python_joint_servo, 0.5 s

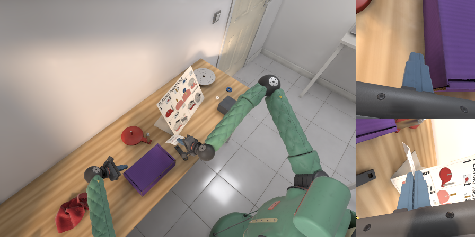R joints 116 27 -108 125 -133 83 16, 736 25 196, 85 -1 -53, 53 -1 85, 0. L joints 95 50 -103 74 -34 75 -88, 895 321 56, -14 -76 -64, -98 17 1, 0. Torso joints 545. Base. Camera 385 471 1249, 36 -43 -82, -73 -68 4
right.servo_j([2.021, 0.472, -1.887, 2.173, -2.321, 1.443, 0.277])
right.gripper.move(0.000)
left.servo_j([1.655, 0.878, -1.799, 1.293, -0.590, 1.302, -1.537])
left.gripper.move(0.000)
torso.move(0.545)
base.move(0.000, 0.000, 0.000)

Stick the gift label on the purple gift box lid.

right.servo_j([1.979, 0.199, -1.835, 1.948, -2.268, 1.492, 0.307])
left.servo_j([1.782, 0.982, -1.825, 1.488, -0.611, 1.187, -1.333])
